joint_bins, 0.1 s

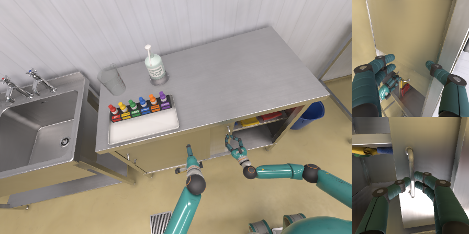R joints 87 13 -63 83 -37 -75 -6, 661 128 632, 99 11 -11, -11 99 1, 5, tips 0 -7 144, 12 15 148, -12 15 147. L joints 142 125 -88 132 -103 59 46, 545 389 831, 74 -1 -68, 68 1 74, 65, tips 0 41 145, 12 -40 147, -12 -40 147. Torso joints 184. Base. Camera 260 365 1665, 53 6 -85, -17 -97 -18

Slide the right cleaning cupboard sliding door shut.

125 135 129 137 129 128 126 0 128 128 128 128 128 128 128 128 128 128 128 128 128 128 128 128 132 128 128 128 128 128 128 128 128 128 128 128 128 128
